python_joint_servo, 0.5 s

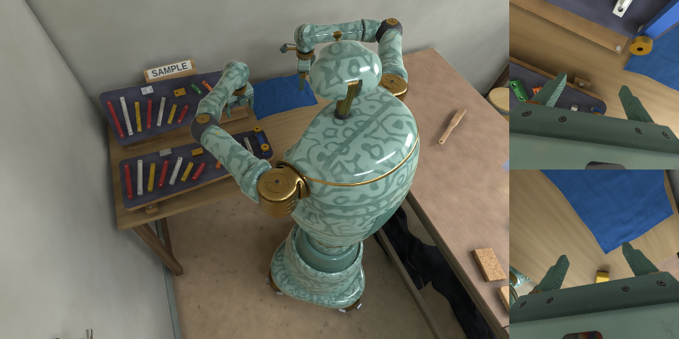R joints 99 63 -92 112 123 -107 43, 458 -306 163, 1 1 -100, 64 -77 0, 90. L joints 96 3 -94 69 116 -98 81, 545 -29 128, 7 -3 -100, -27 -96 1, 90. Torso joints 299. Base. Camera -202 540 1120, 42 -35 -84, -69 -72 -5
right.servo_j([1.735, 1.095, -1.602, 1.951, 2.153, -1.859, 0.756])
right.gripper.move(0.090)
left.servo_j([1.678, 0.054, -1.640, 1.212, 2.021, -1.715, 1.413])
left.gripper.move(0.090)
torso.move(0.299)
base.move(0.000, 0.000, 0.000)

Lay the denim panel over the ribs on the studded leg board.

right.servo_j([1.737, 1.093, -1.602, 1.953, 2.153, -1.861, 0.761])
left.servo_j([1.679, 0.059, -1.640, 1.219, 2.019, -1.713, 1.416])
base.move(0.001, -0.001, -0.166)
